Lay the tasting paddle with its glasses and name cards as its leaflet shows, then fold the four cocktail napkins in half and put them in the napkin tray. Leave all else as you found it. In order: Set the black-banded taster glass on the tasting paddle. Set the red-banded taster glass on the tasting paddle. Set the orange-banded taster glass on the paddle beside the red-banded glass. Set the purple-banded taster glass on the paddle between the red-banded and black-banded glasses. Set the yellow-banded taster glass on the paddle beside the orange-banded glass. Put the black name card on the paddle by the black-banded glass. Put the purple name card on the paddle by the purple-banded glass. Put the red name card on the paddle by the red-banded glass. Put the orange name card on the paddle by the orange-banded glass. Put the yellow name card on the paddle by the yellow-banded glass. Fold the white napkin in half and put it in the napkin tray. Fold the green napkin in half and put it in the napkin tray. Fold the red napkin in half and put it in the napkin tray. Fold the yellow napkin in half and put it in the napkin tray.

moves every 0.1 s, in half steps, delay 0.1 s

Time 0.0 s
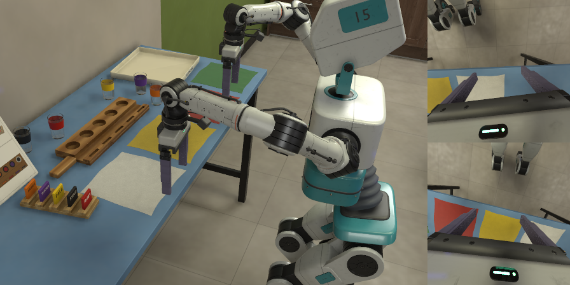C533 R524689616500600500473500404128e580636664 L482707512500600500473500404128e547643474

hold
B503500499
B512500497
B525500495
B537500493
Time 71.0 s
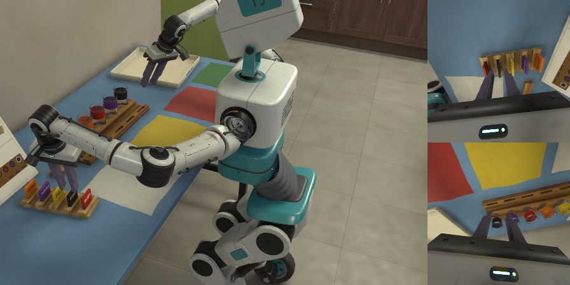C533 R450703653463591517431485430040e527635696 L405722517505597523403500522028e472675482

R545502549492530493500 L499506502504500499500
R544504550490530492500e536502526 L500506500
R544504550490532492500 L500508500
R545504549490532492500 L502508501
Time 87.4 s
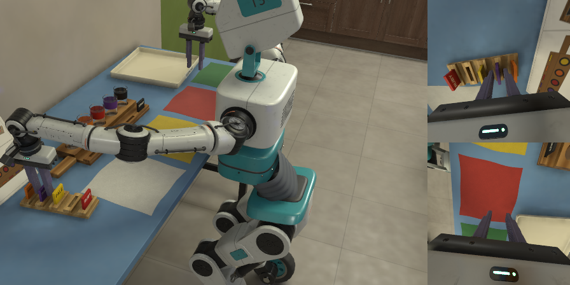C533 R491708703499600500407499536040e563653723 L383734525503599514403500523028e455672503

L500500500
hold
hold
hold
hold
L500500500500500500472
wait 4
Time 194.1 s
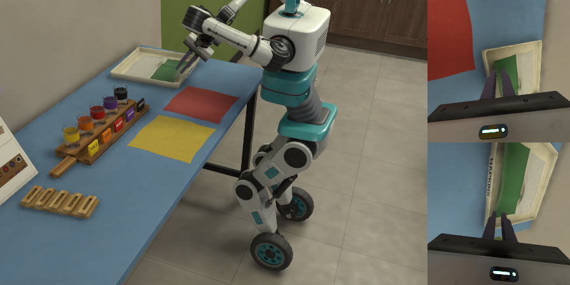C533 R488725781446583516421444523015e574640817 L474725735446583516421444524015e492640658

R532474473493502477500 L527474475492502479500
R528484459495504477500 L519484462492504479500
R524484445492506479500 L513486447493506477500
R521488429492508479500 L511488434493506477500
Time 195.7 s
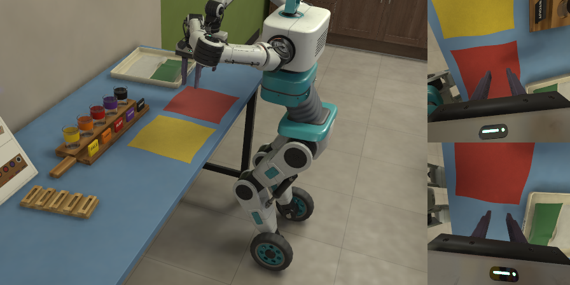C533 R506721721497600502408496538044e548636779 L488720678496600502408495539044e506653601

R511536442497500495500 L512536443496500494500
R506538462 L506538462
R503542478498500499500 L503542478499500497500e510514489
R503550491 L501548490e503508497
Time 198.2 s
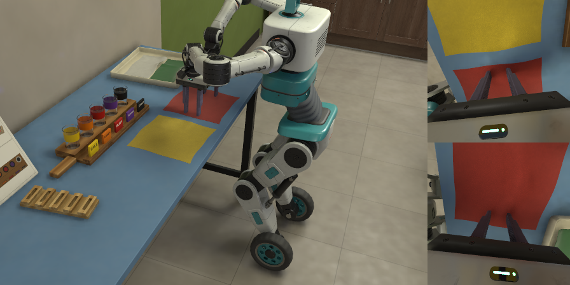C533 R508742710500600500408500538044e542647771 L490742666500600500408500539044e510661594

L498504499500500500490
hold
hold
R499506502500500500490 L500504500500500500490
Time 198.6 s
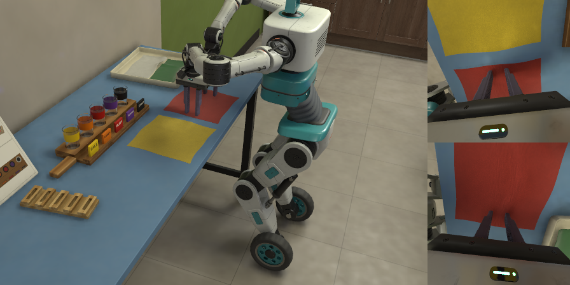C533 R508742710500600500408500538035e542647771 L490742666500600500408500539035e510661594

R499506502500500500490 L500506500500500500490
R499506502500500500490
hold
L498504499
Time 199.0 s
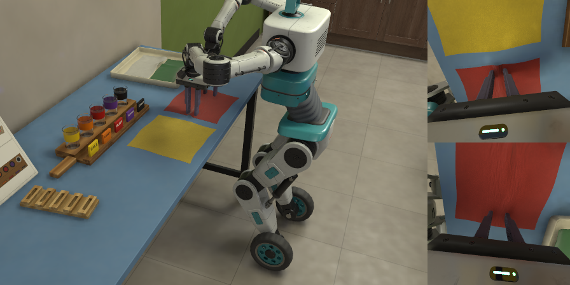C533 R508742710500600500408500538026e542647771 L490742666500600500408500539026e510661595

R500508500
R500506500500500500490 L500504500500500500492
R499506502500500500490
R499506502500500500490 L498506499
hold
L500504500
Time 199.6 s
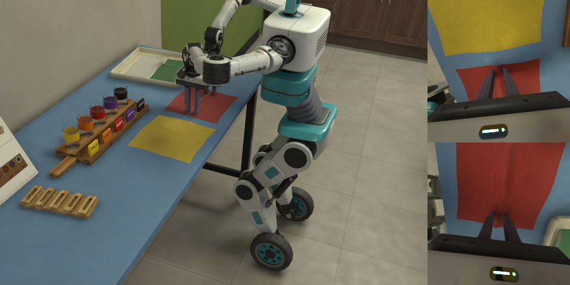C533 R508742710500600500408500538017e542647771 L490742666500600500408500539026e510661595

R499508502501500498503
R500500500500500500500 L500500500
R500500500
hold
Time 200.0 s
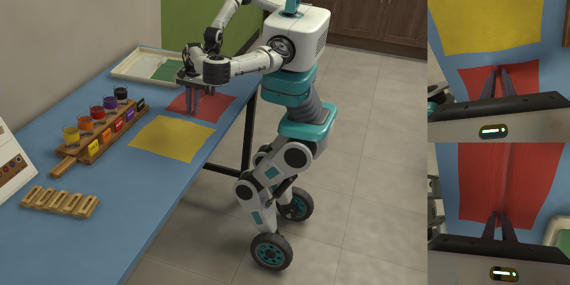C533 R508742710500600500408500538020e542647771 L490742666500600500408500539018e510661595

hold
hold
L498502499500500500503
R500502500
R500506500 L500504500
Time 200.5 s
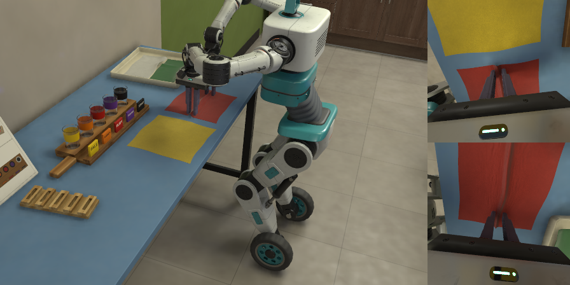C533 R508742710500600500408500538020e542647771 L490742666500600500408500539019e510661595

R500508500
L500506500
hold
R500508500500500500480 L500506500500500500490
L500506500500500500490
L500506500500500500490
hold
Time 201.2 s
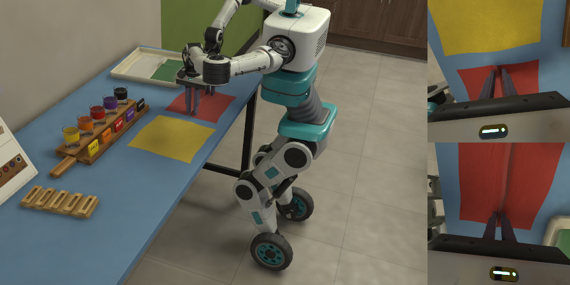C533 R509742709500600500408500538002e542647771 L490742666499600500408499539020e510661595

L500504500
R497506501
L500506500
L500506500500500500493
L500504500500500500494
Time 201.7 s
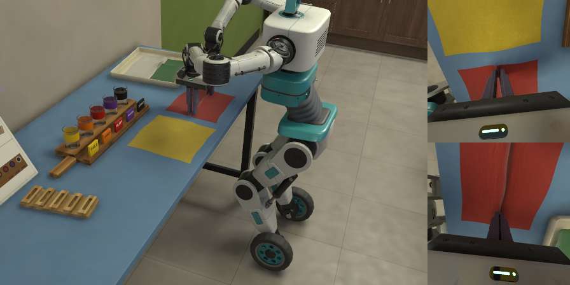C533 R509742709500600500408500538002e542647771 L490742666499600500408500539011e510661595

L498504499500500500494
R497508501 L498506499
hold
R497506501
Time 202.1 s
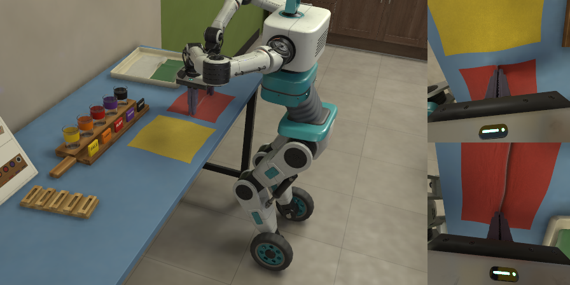C533 R509742709500600500408500538002e542647771 L490742666499600500408500539002e510661595

L498504499
hold
R497508501
L498506499
R497506501
hold
hold
R497508501
L498504499
R497506501
L498506499
hold
hold
R497508501
L498504499
hold
R497506501 L498506499
hold
hold
R497508501
hold
R497506501
L498504499
hold
R497508501 L498506499
hold
R497506501
hold
hold
R497508501 L498504499
hold
L498506499
R497506501
hold
hold
R497508501
L498504499
R497506501
L498506499
hold
hold
L498504499
R497504501
hold
L498502499
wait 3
R497488501 L500488500
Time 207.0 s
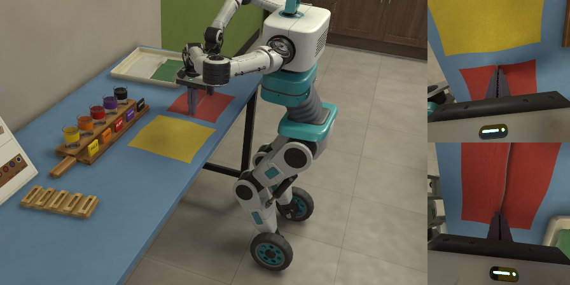C533 R509742709500600500408500538002e542647771 L490742666499600500408500539002e510661595

R497472501 L500470500
R500452500 L500450500
R500438500 L500438500
R498432499 L497434501501500498500
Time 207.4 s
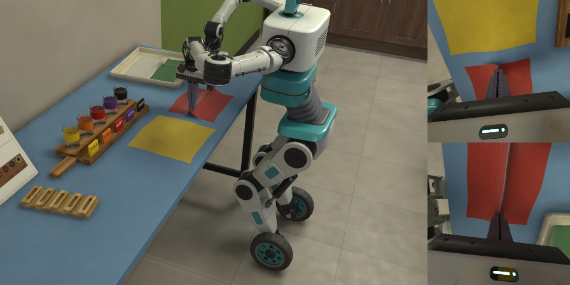C533 R508732710499600500408500538002e544642772 L490732666499600500408499539002e511660594

R497432501 L497432501
R499428502 L499426502
R499422504 L499422504e499470508
R498424506 L499424504
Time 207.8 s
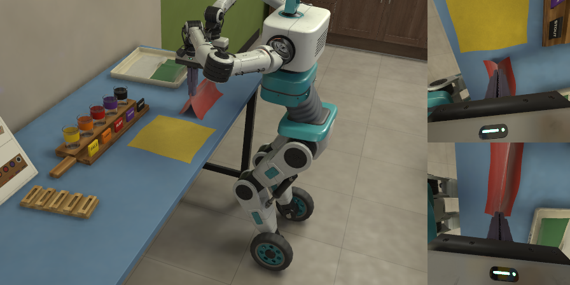C533 R508716710499600500408500538002e547636773 L490716666500600500408500539002e511655594

R500432506 L498432506
R497450509 L499452510
R496470511 L498470514
R493484521502498501500 L495482522499498502500
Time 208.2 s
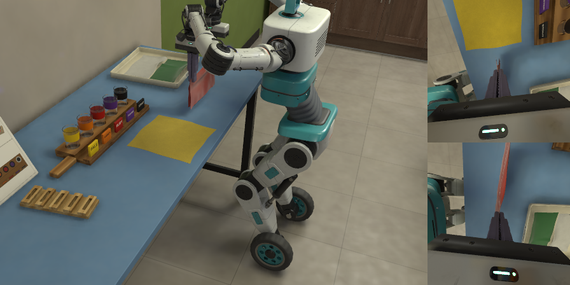C533 R507705712500600500408500538002e549632774 L490705668500600500408500539002e511651596

R489490532501498503500 L494490532501498504500
R486492548503496505500 L492492544503498505500
R483492558504496508500e519488538 L489492553504496508500
R483492566503496509500e522486541 L488494563505494510500
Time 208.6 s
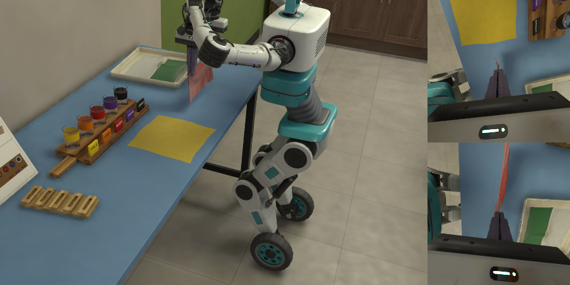C533 R505703720497600501407497536002e551631779 L488703676497600501407497537002e507647602

R479494571505496510500 L486494569505494510500
R474494578505494510500 L482494574505496510500e477468556
R471496581504494512500 L479494577504496512500e481466559
R471496581504496514500 L479494577506494515500
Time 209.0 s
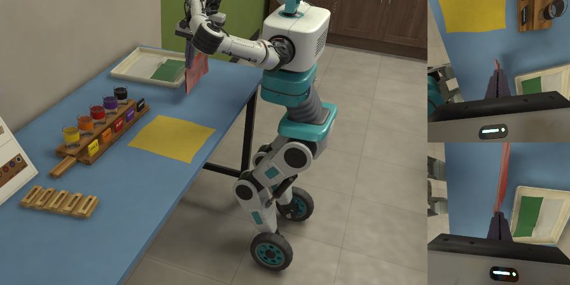C533 R499701738488599504406487532002e557629791 L484701693488599504406487533002e501639616

R469496580506496515500 L476496579506494515500
R466496577506496515500 L473496575506496515500
R464498572506496515500 L471498570506498515500
R462496563506498515500 L467498563506498515500
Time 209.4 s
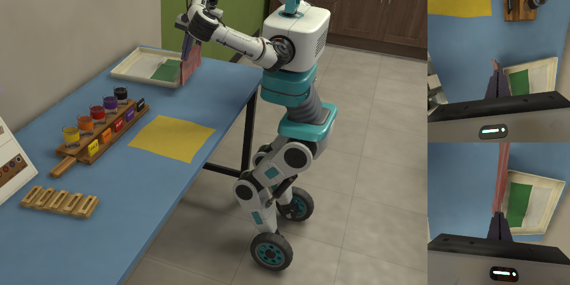C533 R493701753478597506407477529002e562630799 L479700708479597506407478529002e498636627

R462496557506498515500 L465498556506498515500e494488544
R460498550506498515500 L462498551506500515500e496490539
R457500547504500514500 L458498545506500515500e497496535
R454500544504500514500 L454500544506500515500e496500532
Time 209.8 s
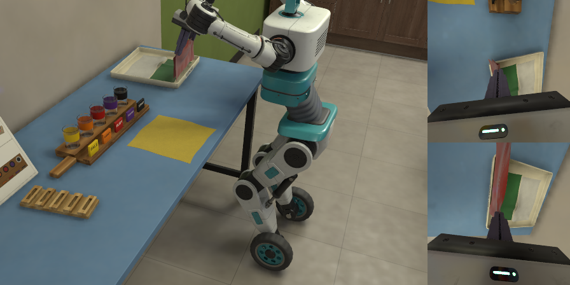C533 R483700766467594510410465526002e565633805 L470700721467594510410466527002e496633639

R450500544505500516500 L450500544505500516500
R447502546506500519500 L446502543506500519500
R443502545505502518500 L443502545506500519500
R441502544505500518500 L441502544506500519500
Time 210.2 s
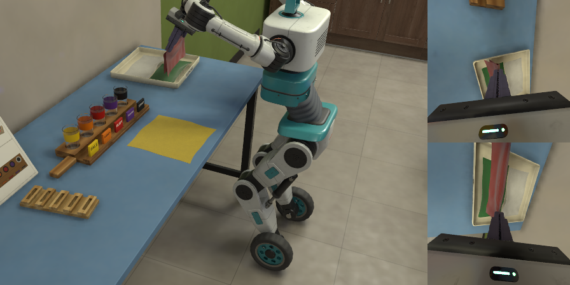C533 R473700775457589513414455525002e565635807 L460700729457589513414455526002e495634645

R439504545506500519500e495512503 L439502543506500519500e497506535
R435504544506500519500e492512499 L438504543506500519500e497506535
R436502540506500519500 L436504542506500519500e495512534
R435504538506500521500 L434506539506502519500e496516532
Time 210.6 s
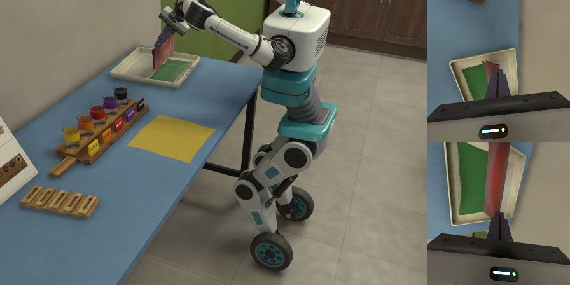C533 R458701786444581517422442523002e563639807 L445701740444581517422442523002e494637655

R433506537506500521500 L433506537506502519500
R434506535506500519500 L434506535506500519500
R435506531506500519500 L435506531506500519500
R436508527505500518500 L436508527507500517500
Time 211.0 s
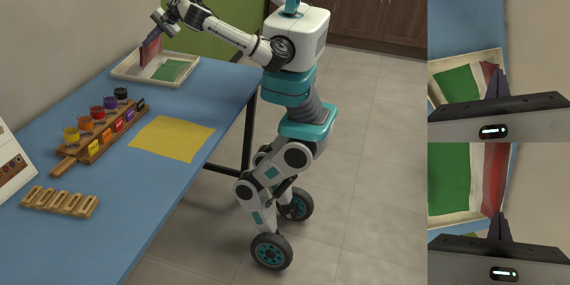C533 R444703793433572520431430520002e558645805 L430703748434572520431431521002e493642662

R437508524505500516500 L437508526505500516500
R439512520505500516500 L438512522505500516500e497522528
R441518519503500516500 L439518518506500515500e498524527
R444522517504500514500 L444524515504500514500
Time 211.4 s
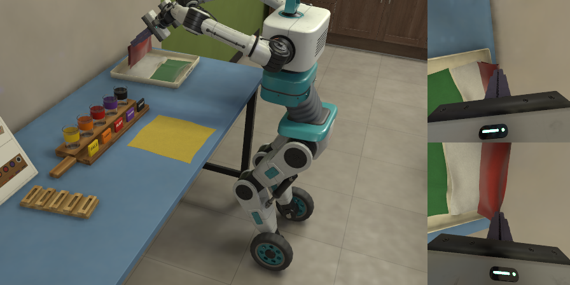C533 R430705798426563522439422518002e553652801 L417705753426564523439423518002e492647668

R449526515504500512500 L449528513503500511500
R461522510503500509500 L461524510503500509500
R472516508502500507500 L470516507504500508500
R486508504 L486508504
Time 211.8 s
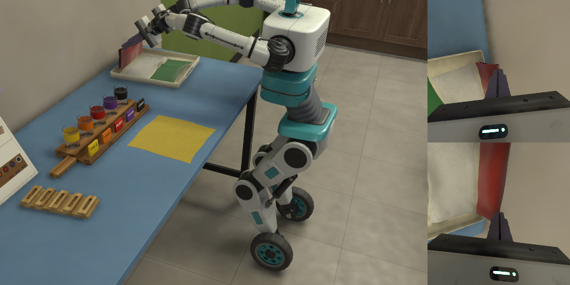C533 R421710801422558524445418516002e548659796 L408710755422558524445418517002e491654673

R494504500
hold
hold
L498500499
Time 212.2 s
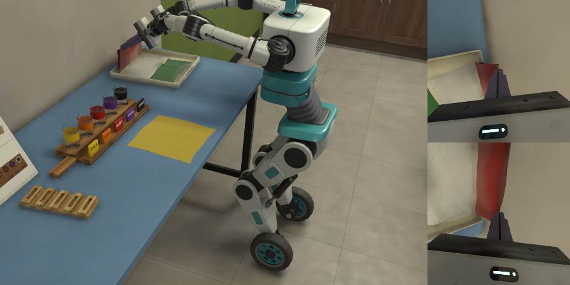C533 R421711801421557524445418516002e547660795 L408711755422557524445418517002e491654673

hold
hold
hold
hold
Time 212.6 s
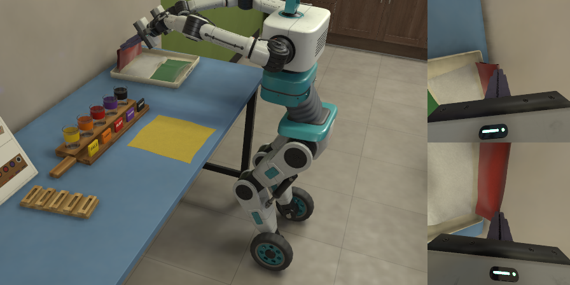C533 R421711801421557524445418516002e547660795 L407711755422557524445418516002e491654673

hold
hold
R502508501 L502508501
R504518499 L502518501
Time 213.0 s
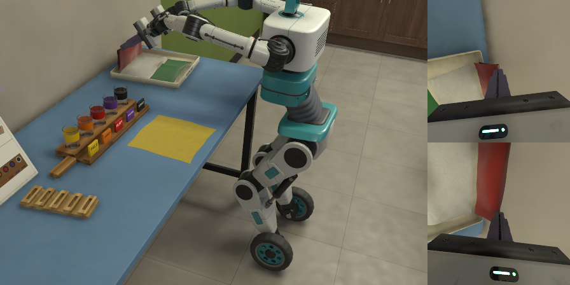C533 R421711801421557524445418516002e547660795 L407711755422557524445418516002e491655673

R507526498 L504526499
R509526497 L509526497
R519524494499500497500 L519524494499500497500
R526522492 L526522492
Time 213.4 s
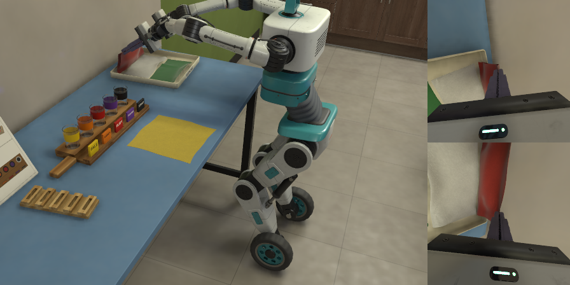C533 R423717800422558524445418516002e548661797 L410717755422558524444419517002e491656672

R528520492499500497500 L528520492499500497500
R528520492497500497500e510488514 L526520492499500497500e499492491
R528520492499500496500e509486511 L526520492499500496500
R526522492499500496500e510498514 L526522492
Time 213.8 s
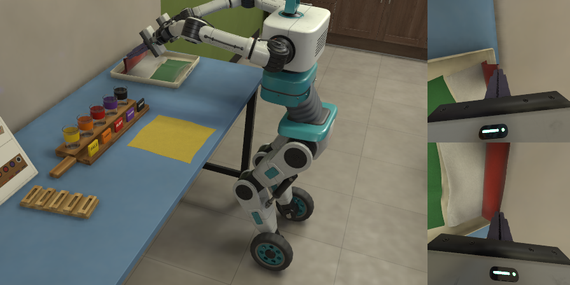C533 R429721798423560523443420517002e551659801 L416721753423560524443420517002e490655670

R526524492e508500513 L526524492499500497500
R526524492497500495500e508502513 L528524492497500495500
R526522492497500495500e509498511 L526522492497500495500
R527524494497500495500e505500510 L526524492497500495500
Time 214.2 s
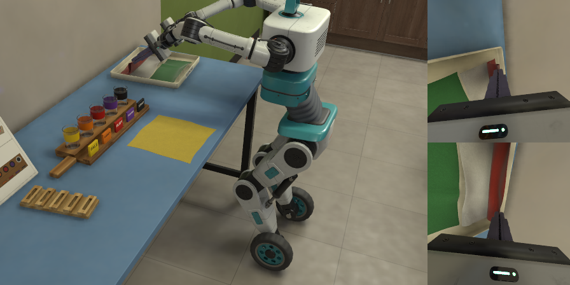C533 R435726796425562522441422518002e553659804 L421726751425562523441422518002e490655668

R525524494499500496500 L526524492498498493500
R526522492498500493500 L526524492498498493500
R528522492 L526522492497500495500
R528522492499500496500 L528522492499500496500
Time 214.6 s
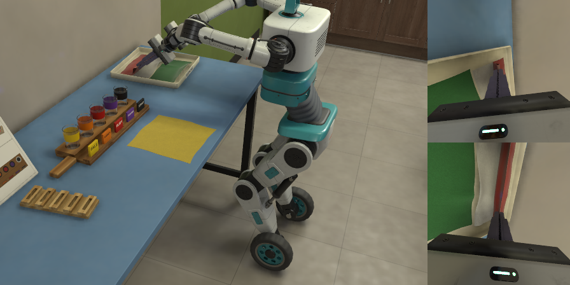C533 R441731795427565522438424519002e555659807 L427731749428566522437424519002e489656667

R526522492499500496500 L525520494499500496500
R521518492497500495500 L523518493497500495500
R518514495497500495500 L519514494
R514510496 L514510496499500497500
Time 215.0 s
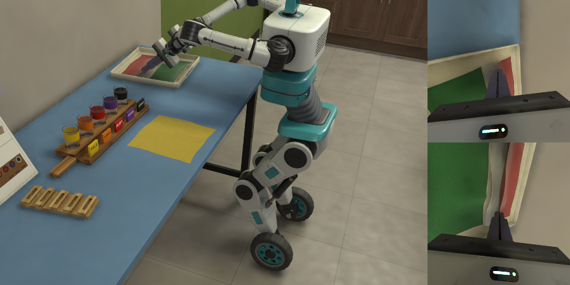C533 R445735793429567521436426520002e556660808 L432735748430568521435426520002e489657667

R508506496 L507506498
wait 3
R500500500
hold
hold
R500500500500500500513 L500500500500500500513
hold
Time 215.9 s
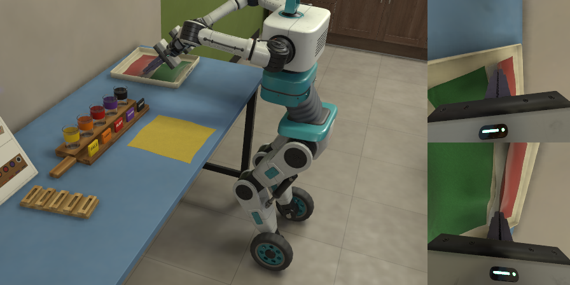C533 R447736793430568521435427520002e556660809 L433736748430568521435427520002e489657666

hold
hold
hold
hold
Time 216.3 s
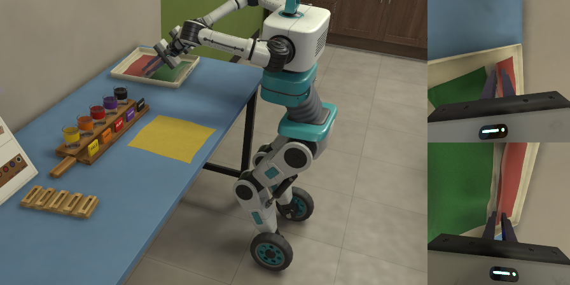C533 R447736793430568521435427520015e556660809 L433736748430568521435427520015e489657666

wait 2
R516496495 L515496494
R533490490501500498500 L533492490
R547480486499500496500 L547480486499500496500e502474486
R554472484496500492500 L554470484499500491500e504466482
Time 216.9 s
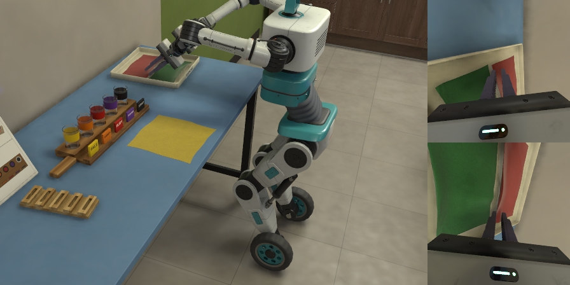C533 R452734792430569521434427520015e558658810 L438735746430569521434427520015e489656665

R553460486496500486500 L554458482496500486500e507458479
R551450485494500479500 L552452483494500481500
R550454483493500477500 L551456485492500479500
R550464483493500477500 L549464485493500477500
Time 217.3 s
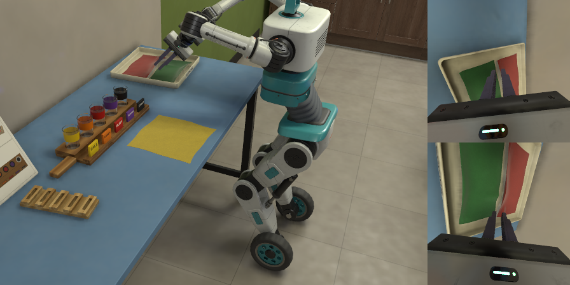C533 R464724788440578518425437523015e565647814 L451724742440578518426437523015e491646659

R551476481494502475500 L547476484494500475500
R550482476494504475529e505472491 L547484480491502476529
R552488471492506474500e501476490 L544488475491504476500
R555490468492506474500e499480489 L543488472492508474500
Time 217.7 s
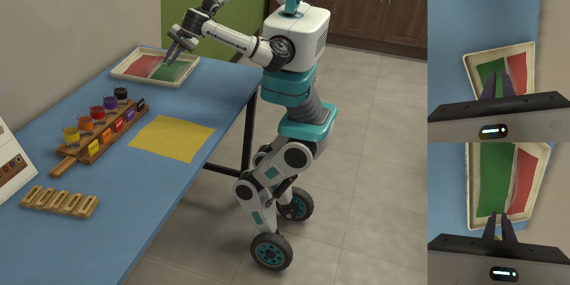C533 R476720783455588514416453528015e567642813 L461720738455588514416453527015e491642655

R554490465491508476500 L540490469492510474500
R553492461491510476500 L538492468491510476500
R552492458491512476500 L534494467491510476500
R550494457491514476500 L530494466490512478500
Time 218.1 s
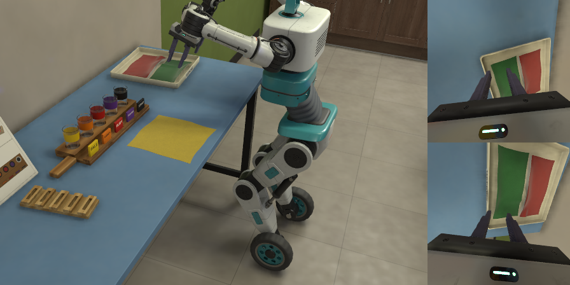C533 R487718774473596511412470536044e566639810 L469718731473596511412471536044e491643649

R548494457490514478500 L526496464490514478500e500500481
R544496456490514480500 L522498465490514480500
R540498456491514482500 L517498468491514482500
R535500459491516482500 L512498470490516484500
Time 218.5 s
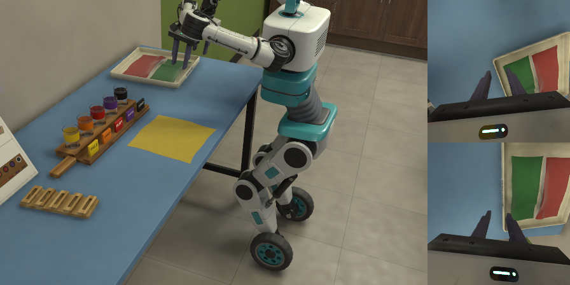C533 R497717765488599506413486547044e563638807 L474717723488599507413487547044e491643644

R529500457492518485500 L505500472492518487500
R526500458493518489500 L501500473493518489500
R523500455494520492500 L495500475494520492500
R520500458496520494500 L492500479496520494500
